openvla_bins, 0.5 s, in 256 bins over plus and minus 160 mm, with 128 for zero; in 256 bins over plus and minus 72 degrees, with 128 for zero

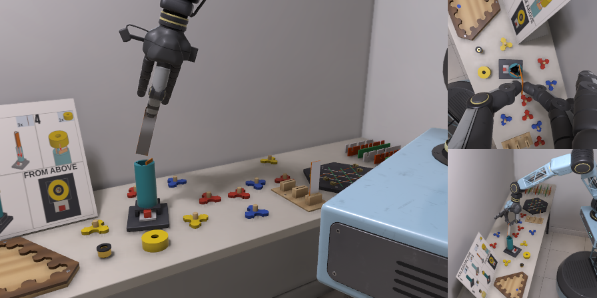R -161 -97 848, -29 90 33, -15 -38 91, 0, tips 0 -12 175, 30 106 172, 0 9 177, -30 100 174. Camera 424, -2 -96 -30

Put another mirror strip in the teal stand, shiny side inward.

129 136 133 128 128 128 1 128 128 128 128 128 128 128 128 128 128 128 128
